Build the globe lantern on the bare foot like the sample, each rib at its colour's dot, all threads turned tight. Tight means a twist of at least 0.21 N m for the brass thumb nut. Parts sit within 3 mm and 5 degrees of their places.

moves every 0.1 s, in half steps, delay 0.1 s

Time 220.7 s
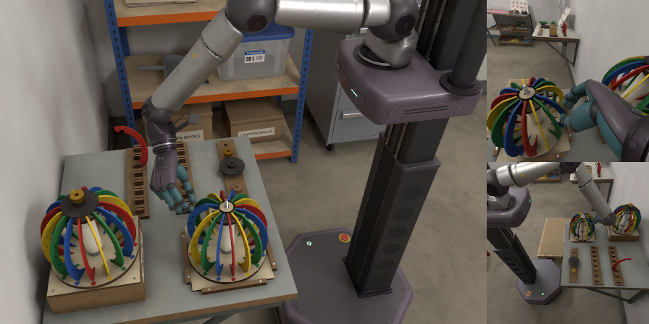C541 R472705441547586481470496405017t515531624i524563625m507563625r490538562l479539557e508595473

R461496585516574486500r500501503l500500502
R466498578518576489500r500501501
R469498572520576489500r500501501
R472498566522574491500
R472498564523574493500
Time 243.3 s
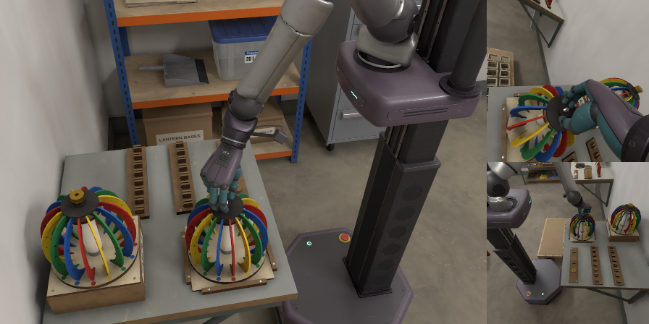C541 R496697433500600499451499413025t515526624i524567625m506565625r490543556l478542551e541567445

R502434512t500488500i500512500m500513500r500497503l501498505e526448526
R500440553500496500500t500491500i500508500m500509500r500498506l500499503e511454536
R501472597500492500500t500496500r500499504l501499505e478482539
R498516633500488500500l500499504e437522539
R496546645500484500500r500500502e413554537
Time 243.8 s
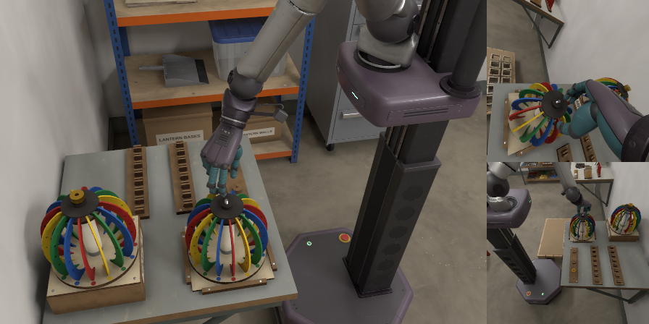C541 R496688443500600499454499411048t515515624i524578625m506578625r490540562l479540556e543559450

R497564649500478498500i499500500r500500502l500500502
R499570650500472498500r500500502
R499570650500466500500r500500502l501500501
R499570650500460500500r500500502e404600570
R499570650500454500500e416602572
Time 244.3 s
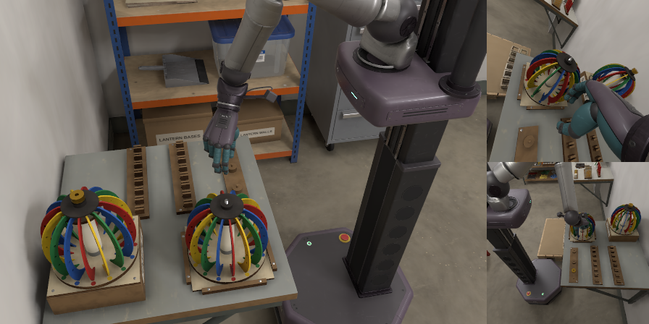C541 R495702475500600499472499404048t515515624i523578625m506578625r490540564l479539559e522574461

R499570650500450500500
R500570648500448500500
R500570648502446500500
R498570647502448500500
R498572643502450500500
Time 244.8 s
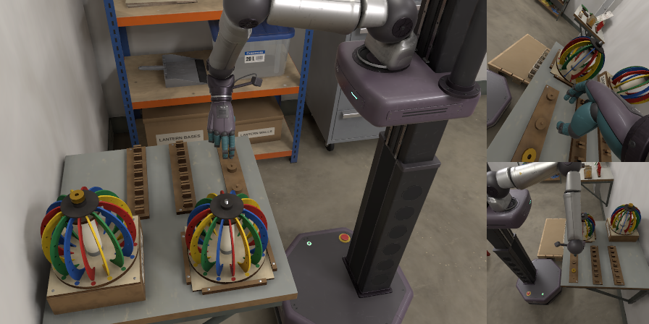C541 R494717506500600499510499400048t515515624i523578625m506578625r490540565l479539559e506597479

R500578617500458500500
R501582587500466500500
R501574547
R501560520502490502500
R501540504
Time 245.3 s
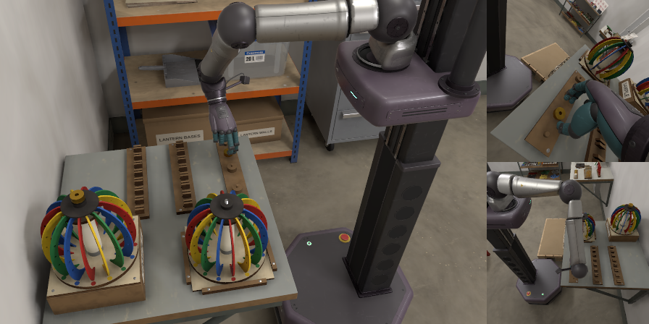C541 R494734527501600499535499406048t515515624i523578625m506578625r490540565l479539559e502618496

R500524500
R502512498
hold
R502500500
hold
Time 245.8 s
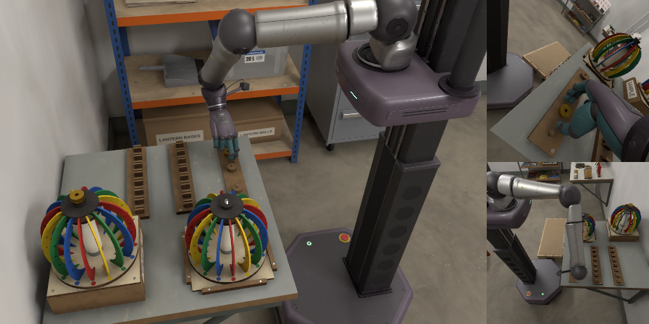C541 R494739527500600500536500407048t515515624i523578625m506578625r490540565l479539559e502622498

hold
R500502500t500512500i500488500m500489500
R498506500
Rt500511500i500488500m500488500
R500504500t500502500m500495500
Rt500502500i501500500m500496500
Rt501510497i499494498m500496498r500500499l500500499
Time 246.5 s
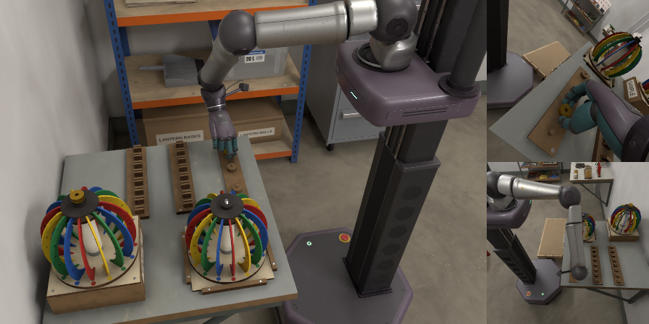C541 R493740527500600500536500407025t515526624i524566626m506565625r490540565l479539559e502623498

Rt502523493i498488496m500491496r500500497l500500497
Rt502521493
Rt502518495r500500497l501500497
Rt502516495r500500497l501501498
Ri499489497l501501498
